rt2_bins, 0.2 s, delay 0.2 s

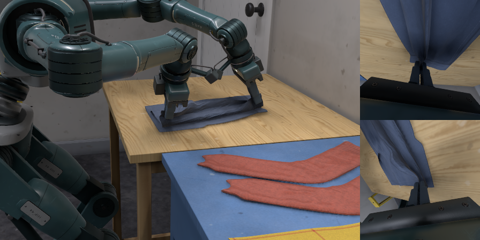R 341 -211 847, -4 47 -88, 8 -88 -47, 3. L 607 -89 838, 42 13 -90, -8 99 10, 5. Base. Camera 191 -1270 1212, 16 93 -34, 99 -16 2

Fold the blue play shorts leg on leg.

0 127 131 135 123 127 128 254 128 129 130 128 128 128 250 128 128 128
